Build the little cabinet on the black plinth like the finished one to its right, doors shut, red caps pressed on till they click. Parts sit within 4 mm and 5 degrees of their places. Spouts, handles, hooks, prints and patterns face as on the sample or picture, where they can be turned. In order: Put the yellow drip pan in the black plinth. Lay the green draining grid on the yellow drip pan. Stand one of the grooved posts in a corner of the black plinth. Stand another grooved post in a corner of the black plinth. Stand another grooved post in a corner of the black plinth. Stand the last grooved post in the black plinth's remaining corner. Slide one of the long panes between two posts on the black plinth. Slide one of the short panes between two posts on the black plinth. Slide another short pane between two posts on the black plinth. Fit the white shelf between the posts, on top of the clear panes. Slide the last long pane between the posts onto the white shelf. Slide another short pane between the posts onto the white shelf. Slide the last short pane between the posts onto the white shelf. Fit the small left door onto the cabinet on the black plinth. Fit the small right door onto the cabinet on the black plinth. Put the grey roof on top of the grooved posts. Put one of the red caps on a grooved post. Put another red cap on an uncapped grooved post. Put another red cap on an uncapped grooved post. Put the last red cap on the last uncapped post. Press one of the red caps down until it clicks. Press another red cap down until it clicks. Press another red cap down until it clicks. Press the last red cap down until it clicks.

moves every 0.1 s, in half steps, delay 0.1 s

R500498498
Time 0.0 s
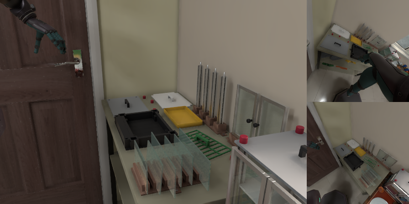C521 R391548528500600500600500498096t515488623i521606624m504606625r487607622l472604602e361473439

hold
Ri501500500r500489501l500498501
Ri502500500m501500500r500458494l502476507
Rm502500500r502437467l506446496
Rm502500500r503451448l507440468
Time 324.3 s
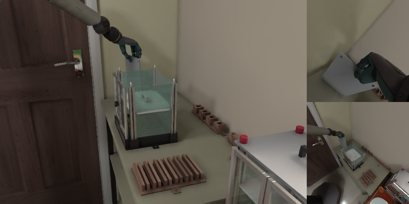C521 R472567576522596514576474560001t515541623i519559626m504556625r487556621l473570609e386476503

R434532460521510472500t500501502m499497501
R438538460519510472500
R440544460519510472500t500501500m501495499
R442550459519510470500t501501499m502494498r500499501
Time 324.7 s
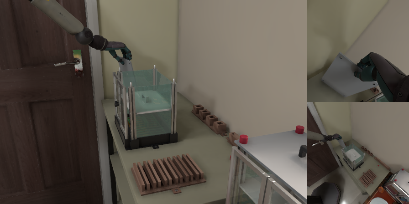C521 R462569571538589525573455552001t514542625i519559626m503557627r487557621l473570609e370473512

R444556461519510470500
R446560463519510472500
R450566465519508472500e462580564
R455570466517508472500t500500499m499499498r500499499
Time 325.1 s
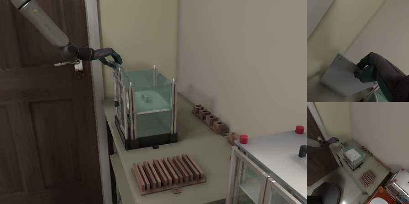C521 R452573566554578533566437542001t514542624i519559626m505557626r487557623l473570609e359479521

R457574468518506474500m498498497r500498498
R459562470519504472500t500502498
R453554468519502470500t501505498m499497498
R453554470519502470500t501507498r500501501
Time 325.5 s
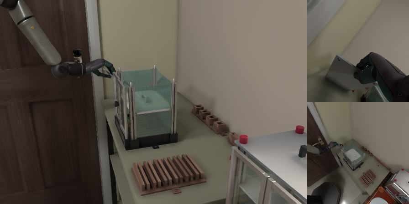C521 R446584561565565538557424533003t514539624i519557626m503556624r487556621l473570609e355493530

R455556474517502470500t502510497m502497500
R460558476516500474500
R462560476512500479500
R466558477510500483500
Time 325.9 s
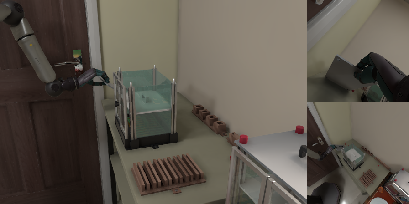C521 R440592558575551543544414525002t515540624i519557626m504556625r487557622l473570609e354509535

R470558481507500487500
R472554483505500489500e497574508
R474554484505500493500
R477552486503500494500
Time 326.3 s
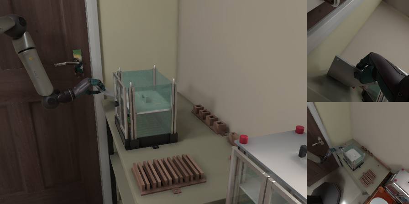C521 R435601555578543545538410522002t515540624i519557626m504556625r487557622l473570609e354523537

R481552488504500496500
R483552490
R485554489
R487554491t500502500m499499500r500499499
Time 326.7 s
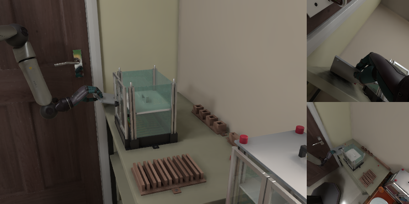C521 R432610553579541545535409520002t515540624i519557626m504556625r487557622l473570609e354532537

R487554491t500504500m499498500e497554494
R489548491t500507500
R489542493t501511498
R493526495t502514495
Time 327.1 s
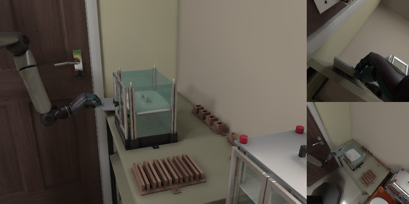C521 R430618552579541545535409520004t514538626i519557626m503556626r487556621l473570609e354541536

R496514496t501511495m501497498
hold
hold
hold
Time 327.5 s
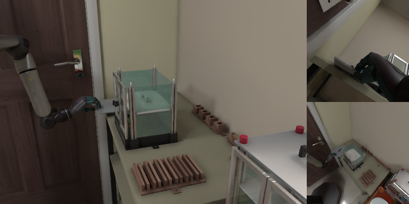C521 R430621552579541545535409520003t514539624i519557626m504557625r487556621l473570609e354544536

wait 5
R498502498
R498510498
R498518498
R498524498
R498524498
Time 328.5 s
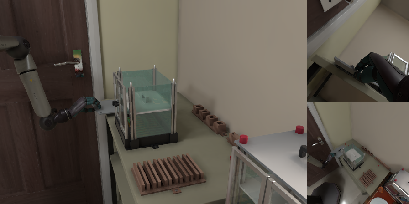C521 R430622552579541545535409520003t514539624i519557626m504557625r487556621l473570609e354545535

R498520498
hold
R500506498
hold
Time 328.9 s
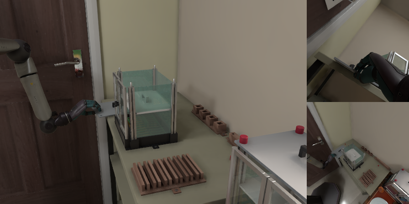C521 R430626552579540545535409520004t514538624i519557626m504557625r487556621l473570609e354549535

hold
hold
Rt500503499m500499500
Rt500501500i500499500
Rt500499500i500501500m500501500r500501500l500501500
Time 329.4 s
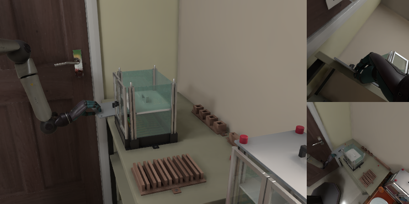C521 R430626552579540545535409520005t514537625i519557626m504557625r487556621l473570609e355549534

R498498498t500498500i500504500m500504500r500504500l500504500
Rt500497499i499506500m500506500l500505500
Rt501490499i500510500m500509500r500509500l500509500
Rt501490499i501507500m500507500r500509500l500504500
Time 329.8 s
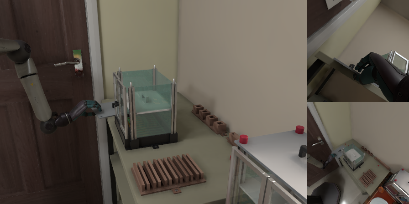C521 R430626552579541545535409520013t514533625i519562626m504562625r487560621l472574609e355549534

Rt501494500i502504500l500498500
Rt500499500r500503501l500493500
Rl500493500
hold
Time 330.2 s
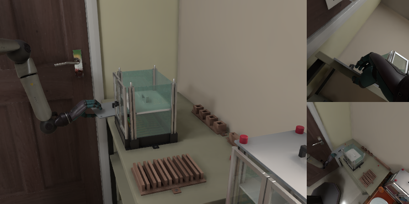C521 R430626552579541545536409520027t515526624i520567626m504567625r487568622l472573609e354549534

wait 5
R498498496
R489498491
R479498486
R466498481
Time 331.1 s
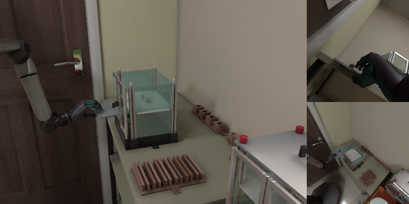C521 R429626552579541545536409520026t515526624i521567626m504567625r487568622l472570609e354549534

R458496478
R454482476
R456462476
R464436481498498502500
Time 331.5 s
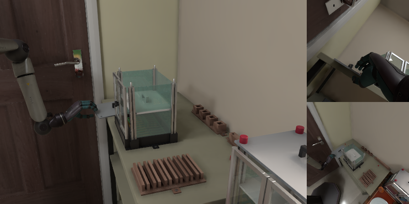C521 R424626549579541545536409520026t515526624i521567626m504567625r487568622l472570609e352548535

R479418488496496504500e475420516
R500412500489492511500
R521418508480490520500
R538430516472486527500
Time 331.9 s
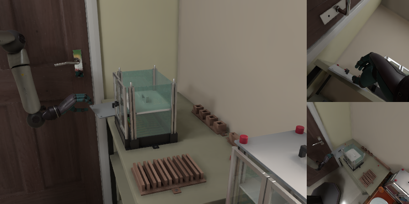C521 R419615547577544546537410523026t515526624i521567626m504567625r487568622l472570609e348537538

R548444520469484531500
R552452521467482533500
R556456523467482533500
R556456523467482533500
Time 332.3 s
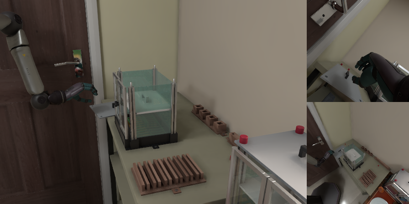C521 R426606551565562544548422540026t515526624i521567626m504567625r487568622l472570609e350518537

R557458525467482533500
R557458525467482533500e536394460
R557458525467480535500e542398454
R557458525465480535500e551402445
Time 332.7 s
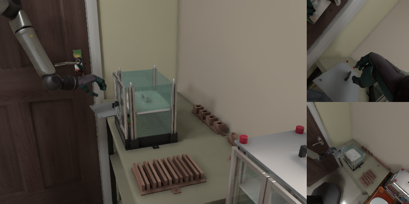C521 R434601555548580537556440557026t515526624i521567626m504567625r487568622l472570609e355501533

R557458525465480533500e564406434
R557462525465480531500e579414424
R556466523467478531500e592426415
R552472521470474527500e600444412
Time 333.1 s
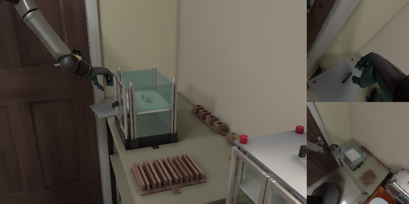C521 R442596559528593525558463573026t515526624i521567626m504567625r487568622l472570609e364486523

R548478518474472521500e595466421
R542486514477466516500e583490440
R536496515479462514500e565514466
R529508511481456512500
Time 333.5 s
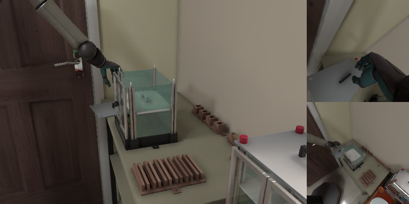C521 R449593563512598513550483585026t515526624i521567626m504567625r487568622l472570609e379479511

R523518508483454510500
R518524502485452507500
R512530501489450507500
R508534499490450505500
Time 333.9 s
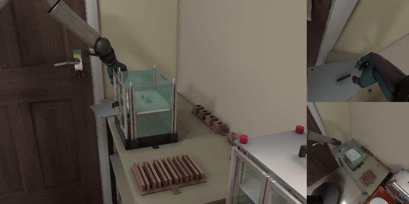C521 R454595565504600505529494596026t515526624i521567626m504567625r487568622l472570609e387485510

R506538499494448503500
R502540500496448502500
R500540498498448500500
R498542498500450500500
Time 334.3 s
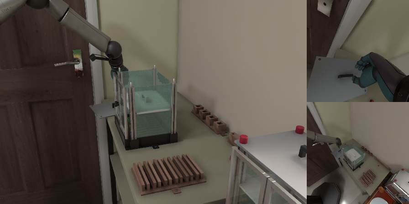C521 R455600565501600501501499600026t515526624i521567626m504567625r487568622l472570609e393495511

R498542498500450500500
R498540496498452500500
R498538498498454502500
R500530496498462502500
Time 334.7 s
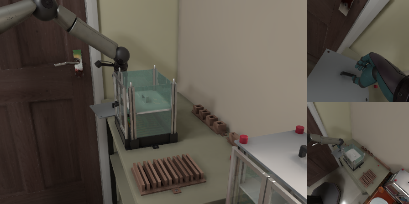C521 R455607565501600501474499596026t515526624i521567626m504567625r487568622l472570609e399506510

R498524498500470502500
R500514496500482500500
hold
hold
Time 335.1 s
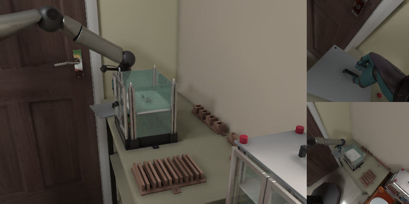C521 R455612565500600500456500590026t515526624i521567626m504567625r487568622l472570609e402515509

R498498498
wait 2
R498512498500498500500i500498499r500497500l500497500
R498528498t501506499i500495499m500499500
R498540498500496500500t500503500i500498500m500498500
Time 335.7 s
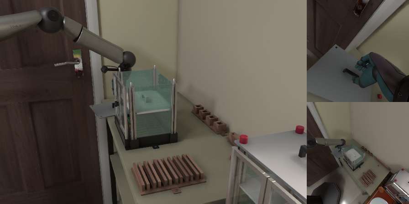C521 R455612565500600500455500589026t515526624i521567626m504567625r487567622l472569609e402516509

R498542500t501507498i500497499
R498530500t500498500i500501500m500500501
R498516498t500505499i500497499m500498499
Rt500510498i500495499m500497499
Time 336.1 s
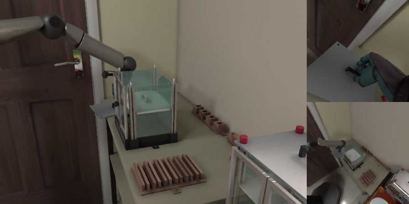C521 R455619565500600500454500589018t516532623i521563625m504566625r487565622l472567609e403522509

Rt501512497i500494498m500497498
Rt500494502i500504502m500501501
Rt499490503
R498498498t499489502i501505501
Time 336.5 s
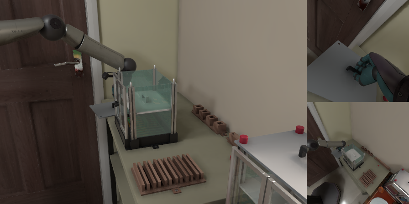C521 R455620565500600500454500589011t516536623i521561624m504563624r487565622l472567609e403522509

Rt501508500i501494500m500495500r500495500l501509500
Ri500494500
Ri500494500
Ri499494499
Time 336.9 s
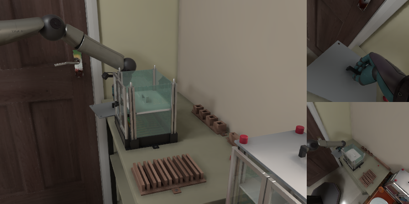C521 R455620565500600500454500589011t516535625i521560626m504561625r487561622l473574609e403522509

Rt500506499i500493499m500498500l500501500
Rt500511498i500493499
Rt500514496i500491498m500497499
Rt500517494
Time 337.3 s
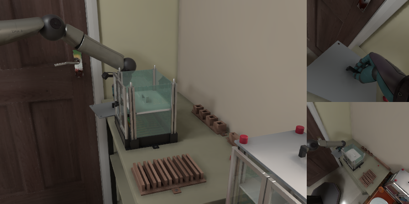C521 R455620565500600500454500589008t516537625i522559627m504560626r487560622l473576609e403522509

Rm500497497
Rt499516494r500499499
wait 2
R498490498
R498480498
R498462498
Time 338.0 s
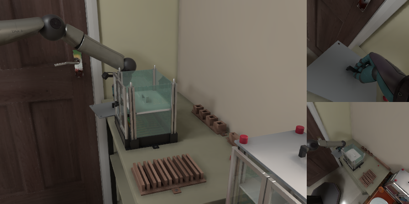C521 R455619565500600500454500589007t515538625i522559627m504561625r487561621l473576609e403522509

R500444498
R498428498
R498418498
R498424498
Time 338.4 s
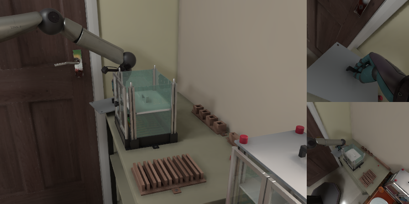C521 R455611565500600500454500589007t515538625i522559627m504561625r487561622l473577609e402517510

R500438498
R500460496
hold
R498490496
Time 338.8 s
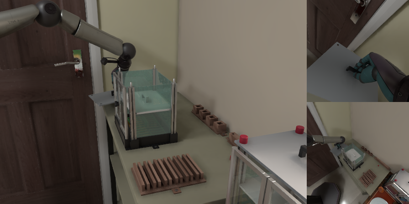C521 R455603565500600500454500589007t515538625i522559627m504561625r487561622l473577609e400510510

hold
hold
R498484498
R500468498500500502500e503488492
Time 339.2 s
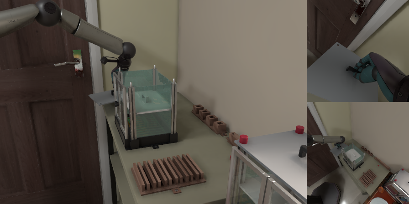C521 R455602565500600500454500589007t515538625i522559627m504561625r487561622l473577609e400509510

R500438498500502504500
R502412498501504506500
R502392496501506506500
R502382496501506506500
